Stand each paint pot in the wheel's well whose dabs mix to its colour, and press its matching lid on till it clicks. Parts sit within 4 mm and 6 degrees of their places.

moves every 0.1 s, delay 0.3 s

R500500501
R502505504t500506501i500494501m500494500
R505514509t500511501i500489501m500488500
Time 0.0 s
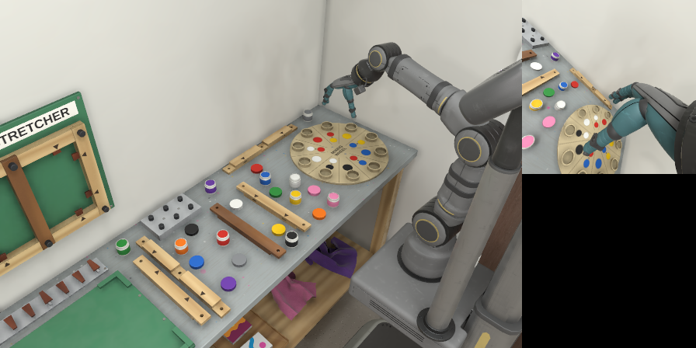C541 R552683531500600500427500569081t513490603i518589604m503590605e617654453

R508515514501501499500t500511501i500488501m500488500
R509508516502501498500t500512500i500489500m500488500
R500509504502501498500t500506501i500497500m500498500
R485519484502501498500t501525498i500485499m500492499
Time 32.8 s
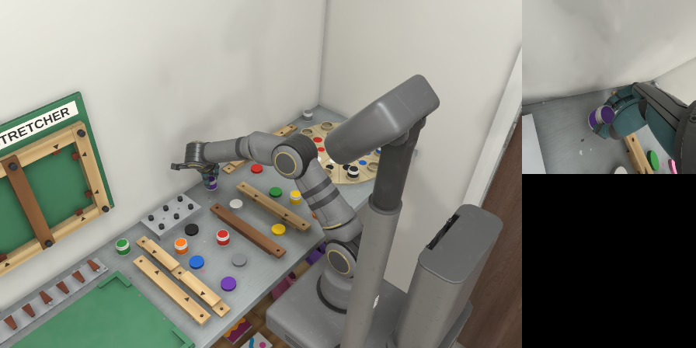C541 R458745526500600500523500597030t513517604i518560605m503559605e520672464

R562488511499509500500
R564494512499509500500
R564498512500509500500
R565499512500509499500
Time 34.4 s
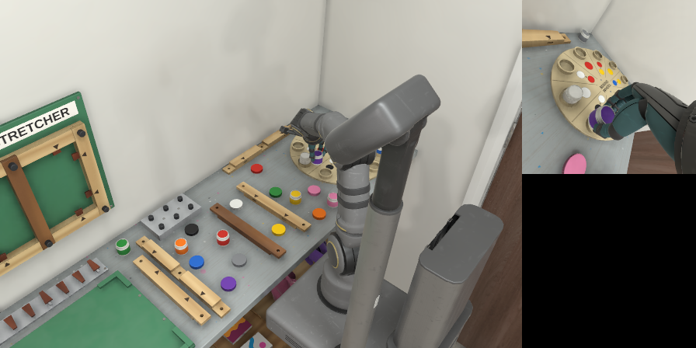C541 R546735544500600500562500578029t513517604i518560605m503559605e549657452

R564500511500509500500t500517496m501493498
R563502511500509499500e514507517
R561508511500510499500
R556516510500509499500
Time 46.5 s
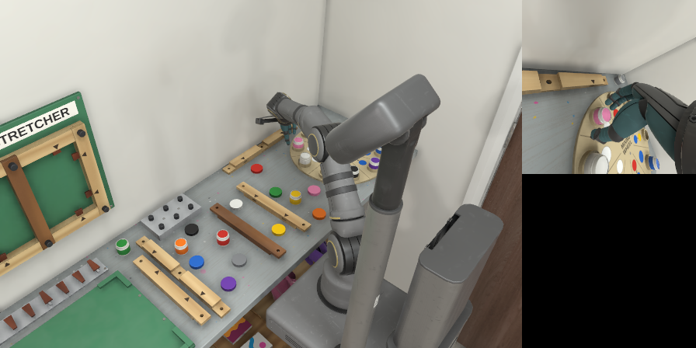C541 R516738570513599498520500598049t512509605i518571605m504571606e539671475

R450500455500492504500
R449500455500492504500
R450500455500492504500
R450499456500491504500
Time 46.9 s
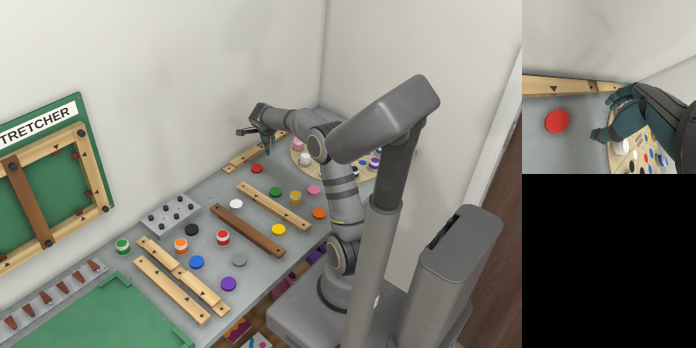C541 R498738553509600499509500600049t512508605i518571605m504571606e537665466

R450500456499491504500
R449500455499491504500
R450500455499492504500
R450499455500492504500
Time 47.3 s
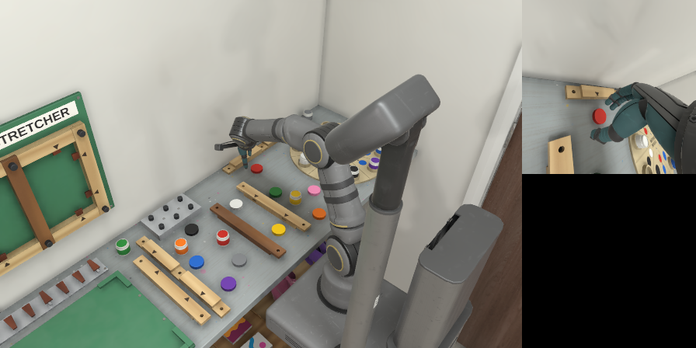C541 R480737536504600501498500600049t512508605i518571605m504571606e534662459

R450500456500491504500e489503496
R450500456499491504500
R450500456499491504500
R450500456499492504500
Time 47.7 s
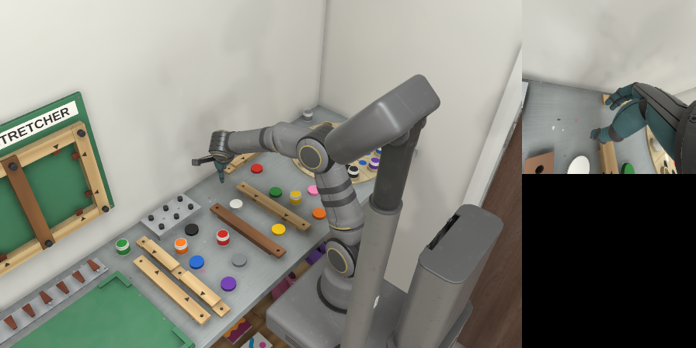C541 R462738519499600500488500599049t512508605i518571605m504571606e530662456

R450500456499492504500
R450500456499491504500
R450500455499491504500
R450500456499491504500
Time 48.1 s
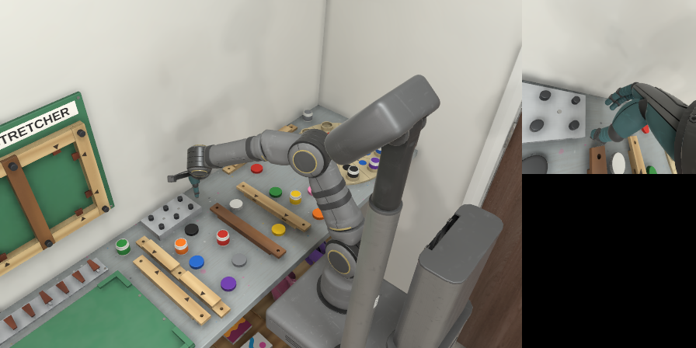C541 R444738502495600499477500597049t512508605i518571605m504571606e524665454

R450499456499491504500
R450499456498491504500
R450500456498491504500
R451503457498492504500
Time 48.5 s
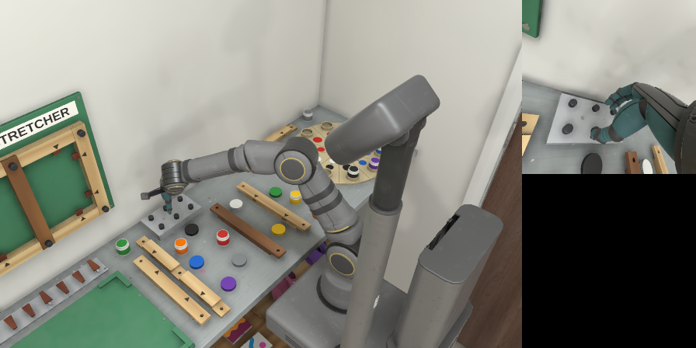C541 R426738486491600497467500594049t512508605i518571605m504571606e515670452

R455508460499492504500e471529492
R468515472499494503500
R483521485499496503500
R494517495
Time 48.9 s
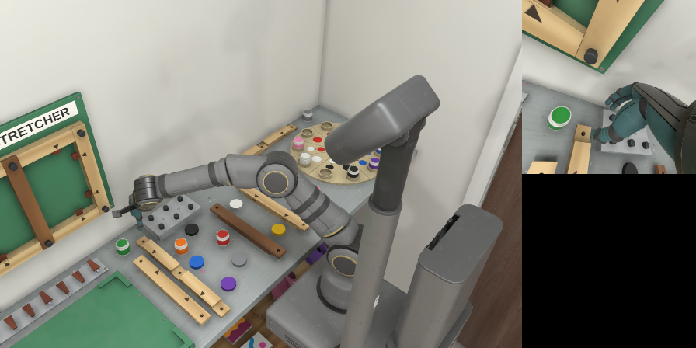C541 R408738469487599493457501590049t512508605i518571605m504571606e504679449

hold
hold
hold
hold
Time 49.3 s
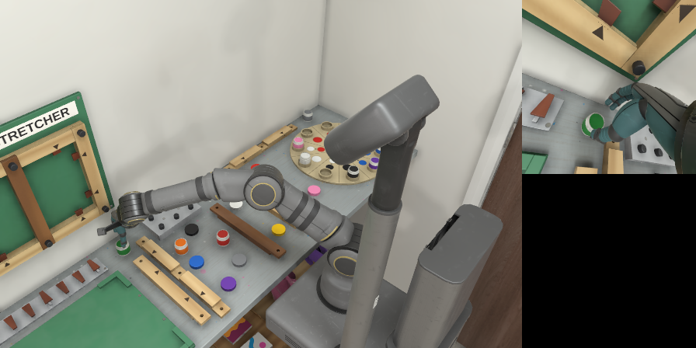C541 R401745463485598492453500588049t512508605i518571605m504571606e501683448

hold
hold
R501499502
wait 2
R501499501
hold
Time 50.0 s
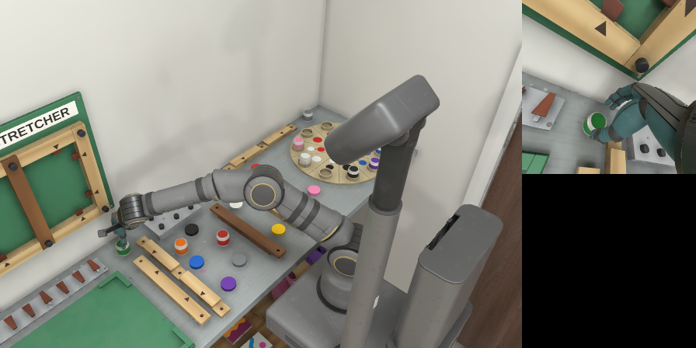C541 R401745463484598492453500588049t512508605i518571605m504571606e501683448

hold
R501506500
R501512499
R501516499
R500515499t500503500i499497500m500497500
R500512500t500505500i499495500m500495500
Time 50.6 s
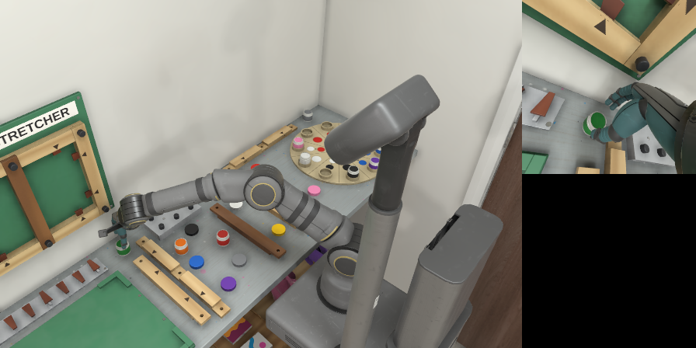C541 R402747463485598492453500588049t512508605i518571605m504571606e501684448

R500508501i500495500m500494500
Rt500504500i500495500m500494500
Rt500504500i500495500m500494500
Rt500504500i500495500m500494500
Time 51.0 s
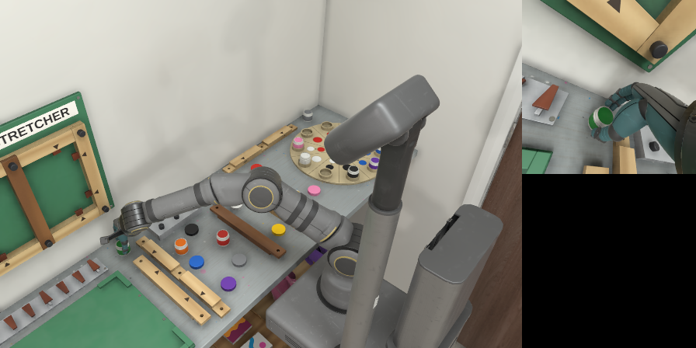C541 R401751462485598492453500588042t512512605i517567605m504566606e500685448

Rt500504500i500495500m500494500
Rt500504500i500495500m500494500
R501498501t500500499i500497500m500499499
R502487501500502500500t501508498i500496499m500497498
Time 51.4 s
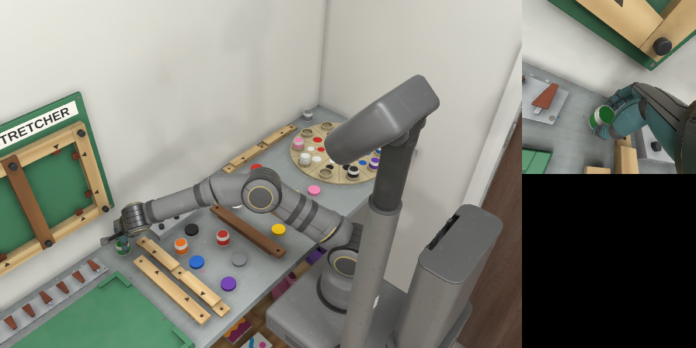C541 R401752462485598492453500588033t513515605i518561606m504560606e499685448

R505474503500504500500t501515497i500493498m500496498
R517463511500508500500t501520496i500490497m500494498
R531460520500511500500
R544466529500513500500i499489497m500493498
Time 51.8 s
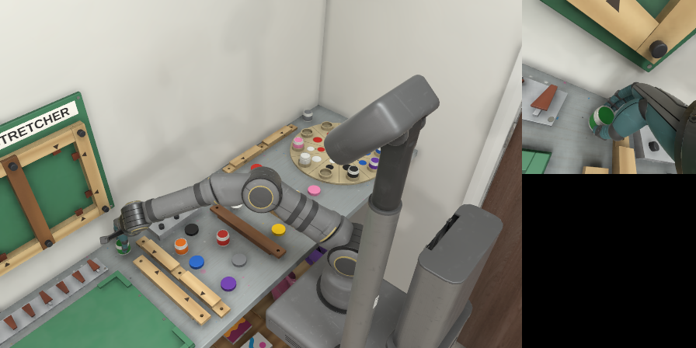C541 R402748463484598492454500589031t513516604i518559605m504559605e500684448

R552476533500514500500
R556486536500514499500
R558492537500514499500
R558496538500514499500
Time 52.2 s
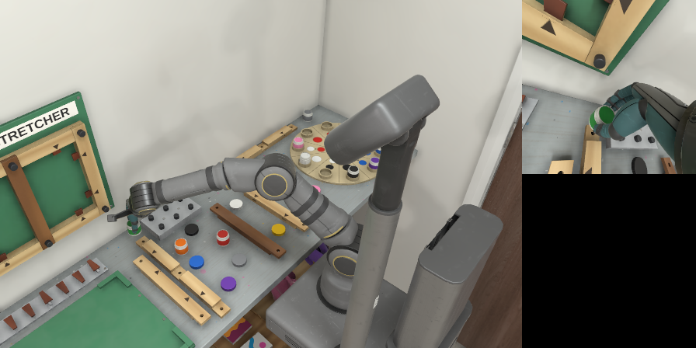C541 R415736472483598495468500595029t513517604i518559605m503559605e511672449

R558497538500514499500
R552498534499513499500
R543498528499511500500
R526499517500507500500
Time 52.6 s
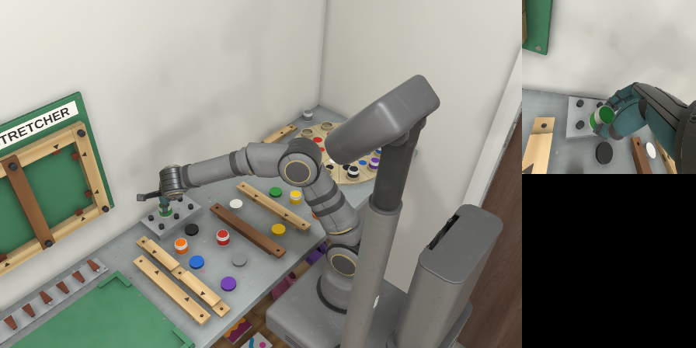C541 R435734486482598498485500599029t513517604i517559605m503559605e523663448

R512499508
hold
hold
hold
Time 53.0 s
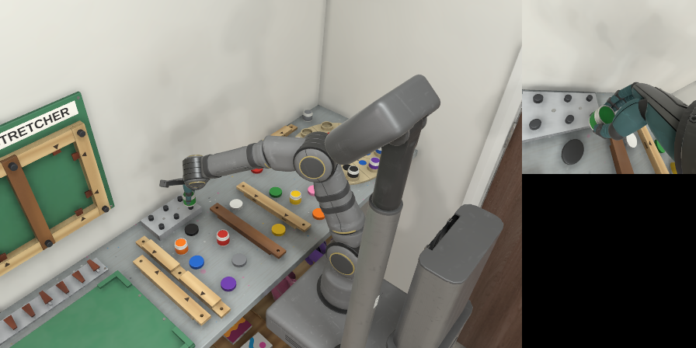C541 R446733493482598499495500600029t513517604i517559605m503559605e529660447

hold
hold
R500500500
hold
R500500500
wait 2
B499497500
B496487500
B493473500
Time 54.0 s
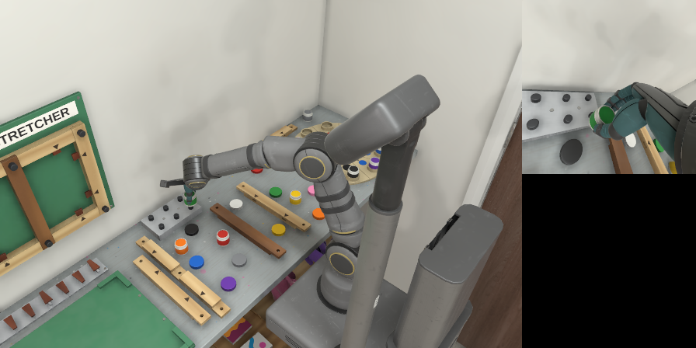C541 R446733493483598499495500600029t513517604i517559605m503559605e529660447

B490460500
B487451500
B484445500
B484442500
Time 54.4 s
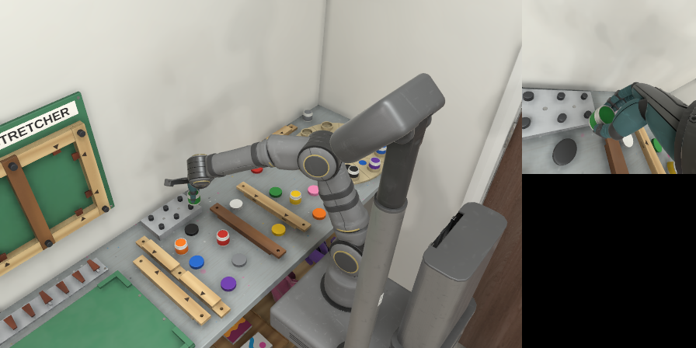C541 R453733498483598499495500600029t513517604i517559605m503559605e538660453

B484442500
B486447500
B488455500
B491466500
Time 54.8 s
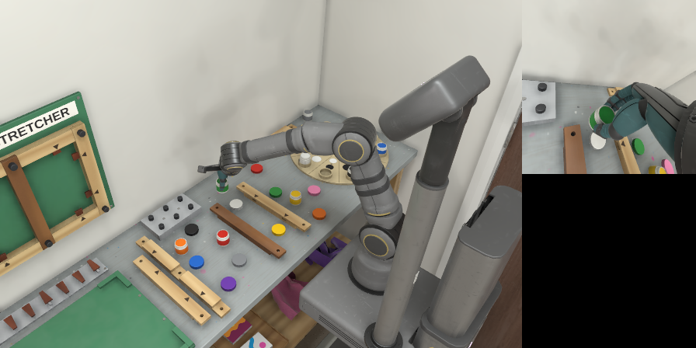C541 R474733511482598499495500600029t513517604i517559605m503559605e559660467

B494480500
B498493500
hold
hold
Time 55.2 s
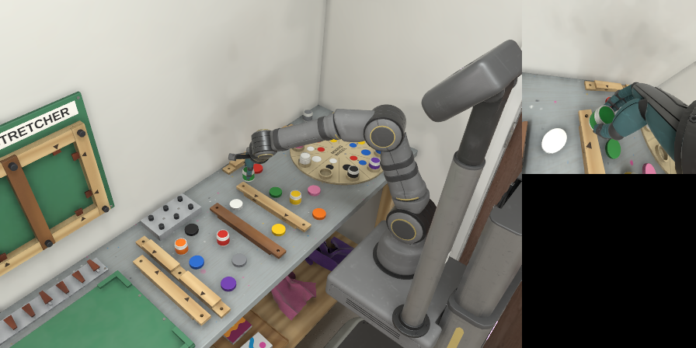C541 R489733522482598499495500600029t513517604i517559605m503559605e572660476

hold
hold
R511500508500503500500
R523501515500506500500
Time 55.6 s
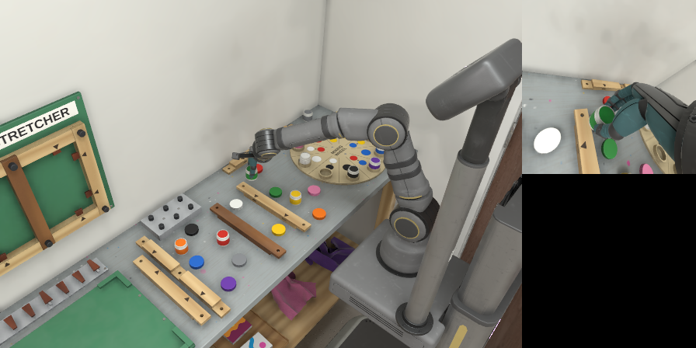C541 R489733522483598499495500600029t513517604i517559605m503559605e572660476

R538501525500510500500t500518495
R547501531500513500500
R553501536500514500500
R556501537500515500500
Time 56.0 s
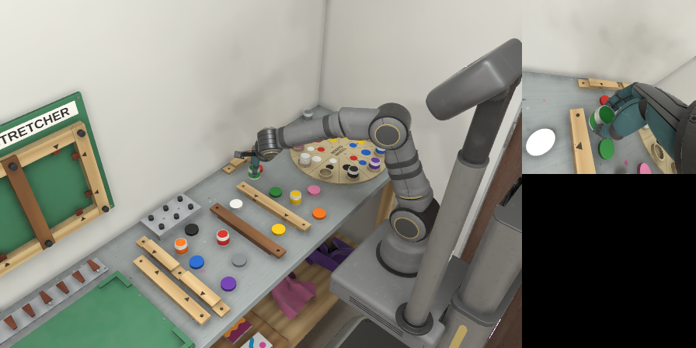C541 R494734525482598500499500600029t513517604i517559605m503559605e575659475

R557501538500515500500
R557500537500516500500
R556500537500516499500
R556500537500515499500
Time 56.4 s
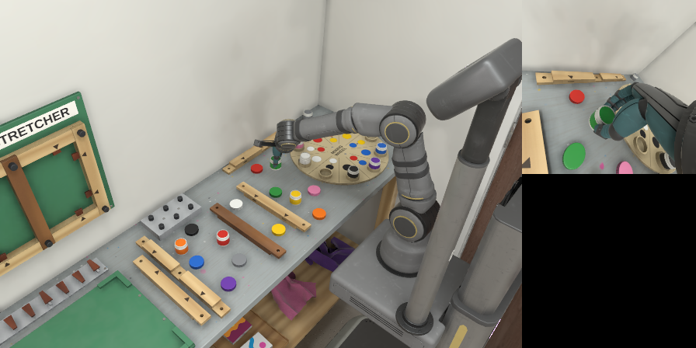C541 R513734539482598503517500599029t512517604i517559605m503559605e582657474

R556501538500515499500
R557501538500515500500
R556501537500516500500
R556501537500516500500
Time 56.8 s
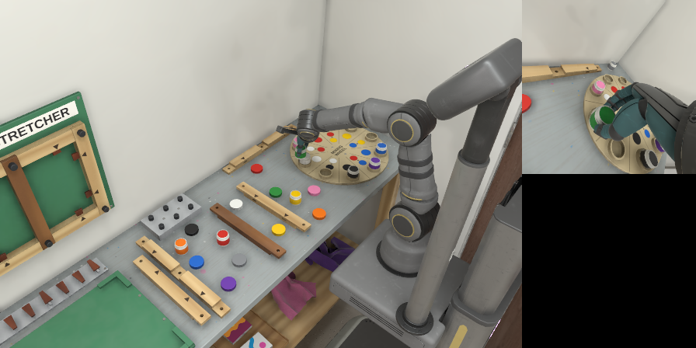C541 R533734553484598506536500593029t512517604i517559605m503559605e585656475

R556501537500516500500
R556501538500515500500
R556500538500515500500
R556500538500515499500
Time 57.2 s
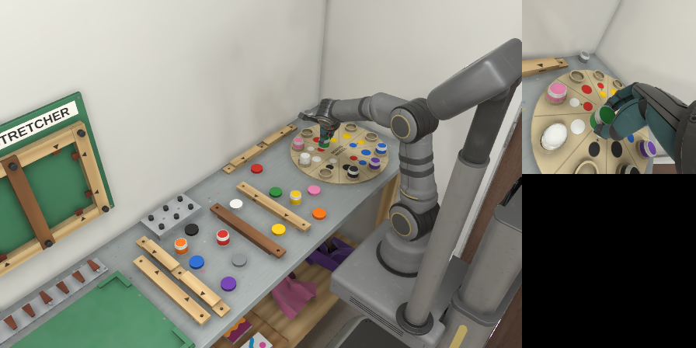C541 R553735567485598509553500585029t512517604i517559605m503559605e586657479

R556500537501515499500
R556502537501515500500
R555509536501516500500
R550517533500517500500e504519535
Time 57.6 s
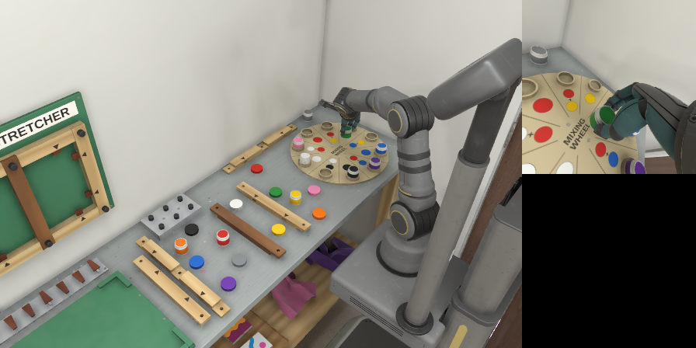C541 R573735581487598511568501573029t512517604i517559605m503559605e586660487

R534524522500512499500
R516526511
R503519503
R500509500
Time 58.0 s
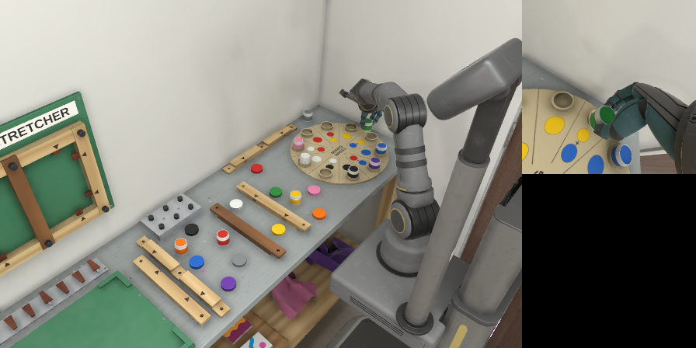C541 R592739594489598514581501558029t512517604i517559605m503559605e587666499

hold
hold
hold
Rt502518496
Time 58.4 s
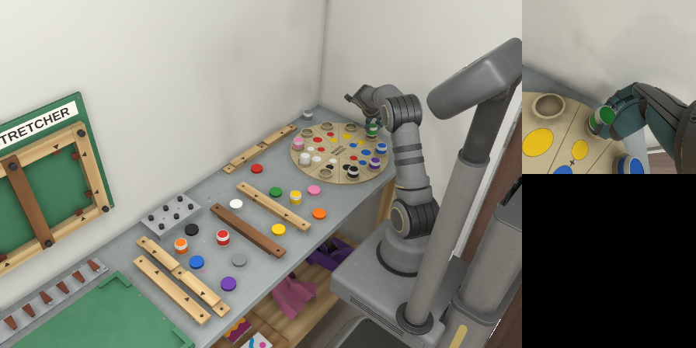C541 R594745596491599514583500556029t512517604i517559605m503559605e586668501

hold
R499499500
hold
hold
R500501499
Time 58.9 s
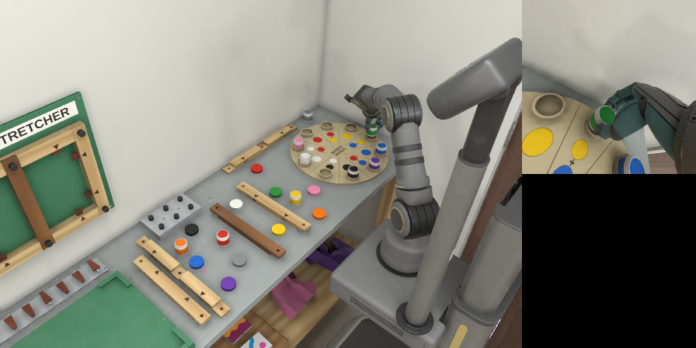C541 R594745596491598514583500556029t512517604i517559605m503559605e586667501

R501503498
R501504498
R501505498
R500506499
R500506500
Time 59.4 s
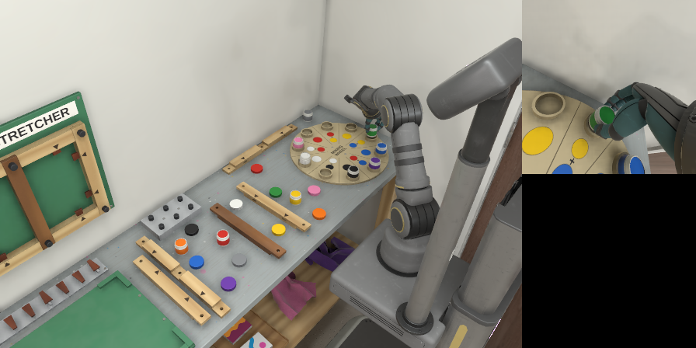C541 R594746595491598515583500556029t512517604i517559605m503559605e586667501

R500506500
R500506500
R500506500t501510498i500494499m500496499
Rt500501500i500499500m500499500
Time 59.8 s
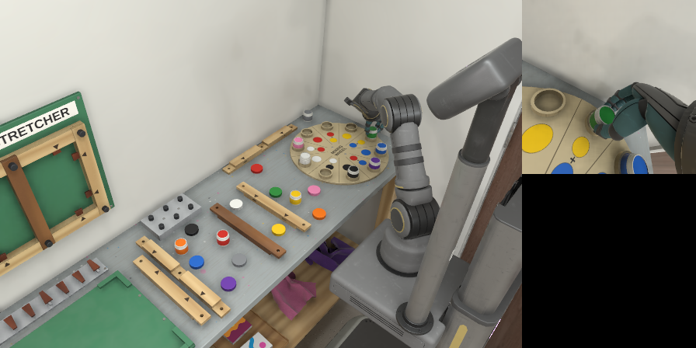C541 R594748595491598514583500556029t512517604i517559605m503559605e586668501

Rt500499500i500501500m500501500
Rt500499500i500502500m500502500
Rt500499500i500502500m500503500
Rt500498500i500503500m500503500
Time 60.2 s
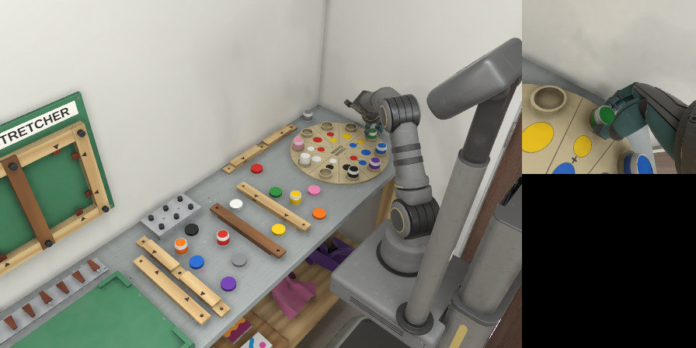C541 R594750595491598514583500556032t512515604i518560605m503559606e585668502

Rt500494500i500506500m500508500
Rt500495500m500506500
Rt500497500i500504500
hold
hold
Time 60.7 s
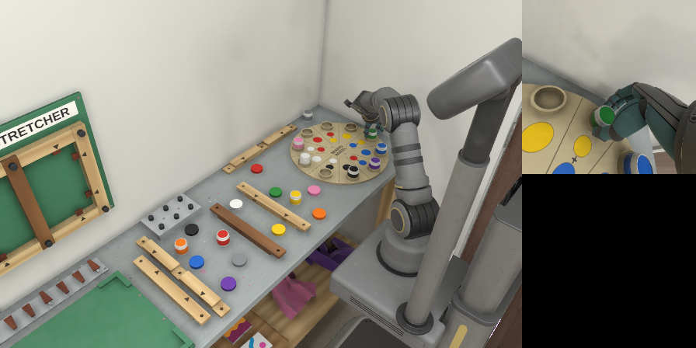C541 R594750595491598514583500556043t512511604i518566605m503567606e585668502

hold
R498488499500498500500
R495476495499496500500t501499500i500503500m500502499
R484469483499491500500t501498500m500503499
R472471470498488499500
R462479460498485498500
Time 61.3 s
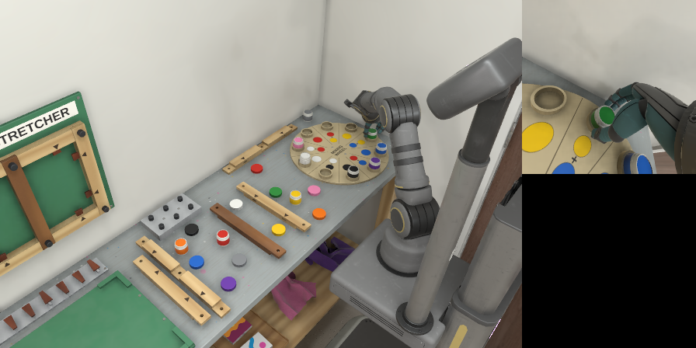C541 R594748595490599514582500557045t512510604i518568605m503568606e586667500

R458488455497484498500
R456495452497484498500
R455499452497484498500
R454500452498484498500
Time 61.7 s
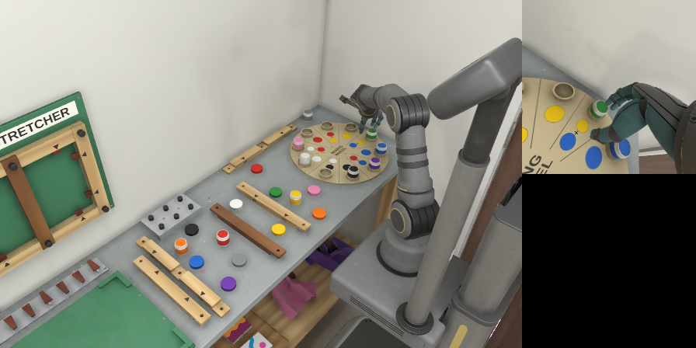C541 R584738584490599511573500569050t513508604i518570605m503571605e587659487

R454500452498484498500
R455500452498484497500
R455500452498484497500
R455500452498484497500
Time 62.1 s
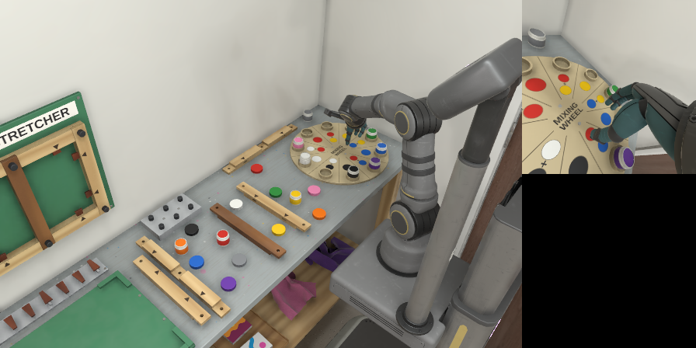C541 R568738565491599507557500582050t513508604i518570605m503571605e590655475

R455500452498484498500
R455500452498484498500
R455500452498484498500
R455500452498484497500
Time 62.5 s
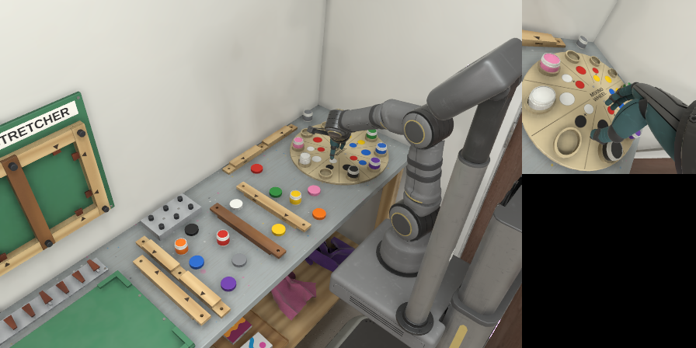C541 R552738547494600504540499592050t513508604i518570605m503571605e592654467

R455501453498485497500
R456504454499485497500
R459508457499485498500
R471515469499488498500
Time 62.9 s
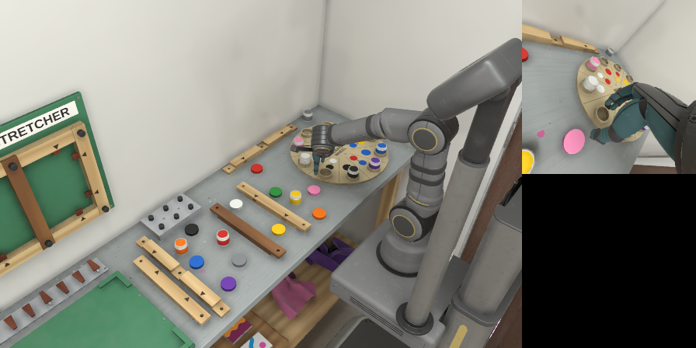C541 R537738529497600501520499598050t513508604i518570605m503571605e593654463

R484521483499493499500
R494517494499497500500
R498509499
hold
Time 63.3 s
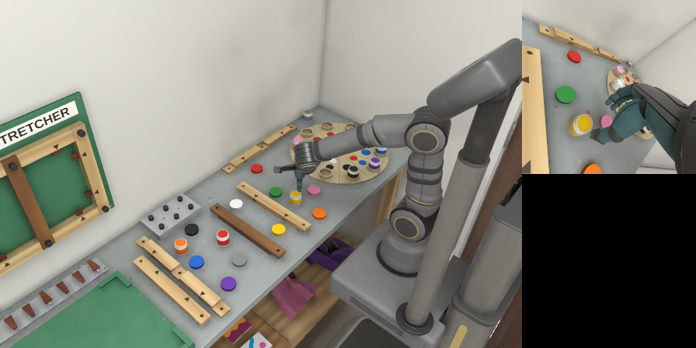C541 R524741514500600500504500600050t513508604i518570605m503571605e589654465

hold
hold
hold
hold
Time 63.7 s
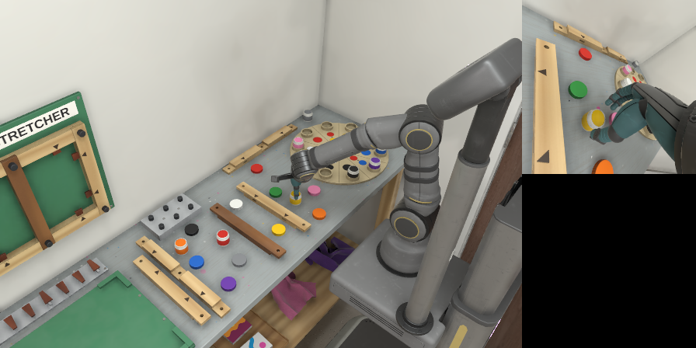C541 R523745513500600500502500600050t513508604i518570605m503571605e587655466

R501500502
hold
R501500502
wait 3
R499506501
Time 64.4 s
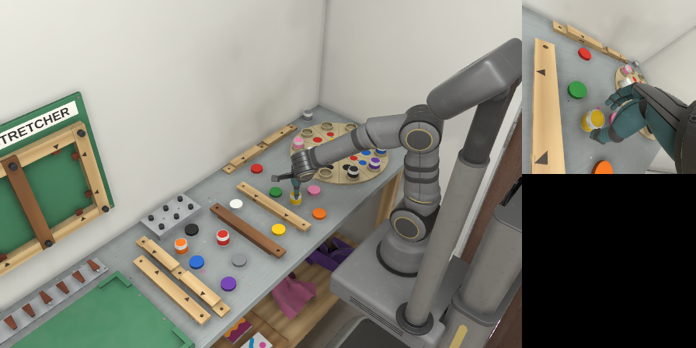C541 R523745514500600500502500600050t513508604i518570605m503571605e588655466

R498512502
R498517502
R499516502t500504500i500497500m500498500
R500512501t500506500i500495500m500495500
R500508501
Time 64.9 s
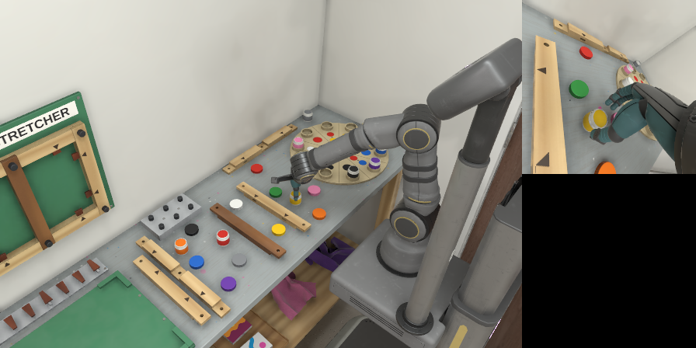C541 R523748514500600500502500600050t513508604i518570605m503571605e585655468

Rt500505500i500495500m500495500
Rt500504500i500495500m500496500
Rt500504500i500495500m500496500
Rt500504500i500495500m500496500
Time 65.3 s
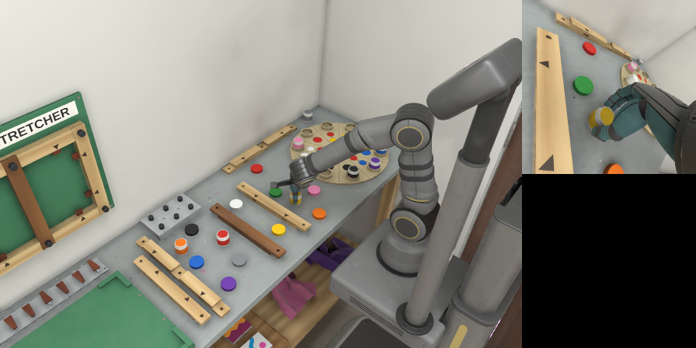C541 R523752514500600500502500600039t513514604i518565605m503566605e583656469

Rt500504500i500495500m500496500
R500499501t500499500i500499500m500496500
R501489502m500496501
R503477504t500505499i500496499m501500500
R509466515t501514497i500491498m500499499
